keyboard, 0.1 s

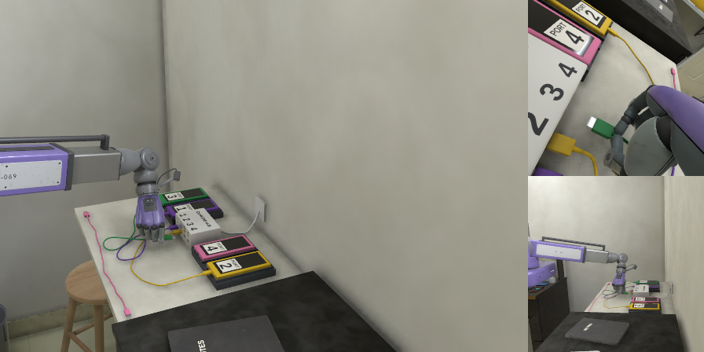R -267 765 1298, 3 99 13, 24 12 -96, 0, tips 18 41 103, 19 55 103, 7 33 70, -8 29 65, -17 31 57. Base. Camera 781, 1 39 92, 100 -3 0

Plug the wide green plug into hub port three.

> d5 f1 w1 q2
